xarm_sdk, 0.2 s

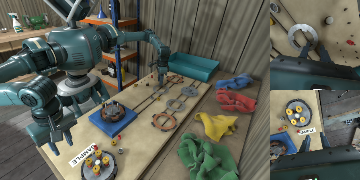R 463 -355 164, -1 -1 -100, 0 -100 1, 34. L 389 344 54, -2 -1 -100, -71 71 1, 35. Base. Camera 822 -421 567, -54 63 -56, 76 65 -1
right.set_servo_cartesian([462.7, -354.5, 164.0, 179.5, 0.5, 0.0])
right.set_gripper_position(259)
left.set_servo_cartesian([389.4, 343.7, 53.8, 179.6, -0.9, -135.0])
left.set_gripper_position(273)
base.move(0.0, 0.0, 0.0)

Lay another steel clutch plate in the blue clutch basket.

right.set_servo_cartesian([462.8, -354.6, 163.9, 179.5, 0.5, 0.0])
left.set_servo_cartesian([387.3, 340.2, 34.8, 179.2, -1.1, -135.5])
